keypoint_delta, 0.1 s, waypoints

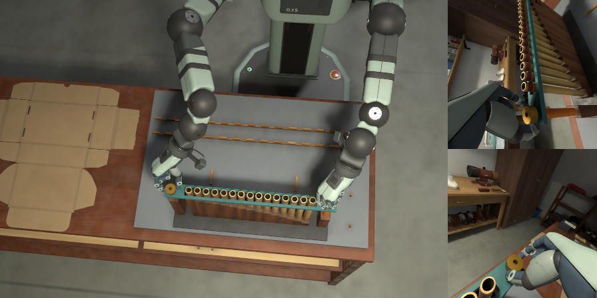R -213 1406 395, 10 89 -45, -97 0 -22, 15, tips 14 20 105, 12 57 105, 6 37 53, -8 37 46. L 206 1404 351, 20 94 -29, 81 1 59, 21, tips 13 -17 105, 14 -64 106, 6 -36 56, -8 -35 50. Base. Camera 1664, -5 94 33, 100 5 0

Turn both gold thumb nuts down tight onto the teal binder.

R488495484522510543524510517t499500500i500501500m500499501r500500500 L502495477487510557505511528t500501500i499500500m500500505r500501504 B500500500
